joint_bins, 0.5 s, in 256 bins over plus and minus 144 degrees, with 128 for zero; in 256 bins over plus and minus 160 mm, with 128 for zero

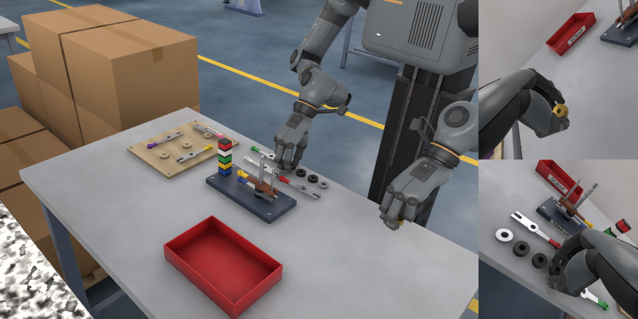R joints 6 29 -51 120 -6 -76 53, 448 -53 16, 0 0 -100, 99 14 0, 20, tips 17 28 123, 25 66 124, 6 64 124, -14 43 56. L joints 78 95 -122 131 9 -36 99, 476 279 76, 1 0 -100, -100 4 -1, 21, tips 17 -27 123, 25 -65 125, 6 -64 125, -14 -42 56. Torso joints 691. Base. Camera 1122 575 619, -52 -66 -55, -79 61 2

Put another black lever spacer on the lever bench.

128 128 129 130 129 126 127 92 128 120 128 129 135 128 128 135 128 128 127 131 128 128 128 128 128 128 128 17 128 127 127 128 128 128 128 128 128 128 128 128 128 128 128 128
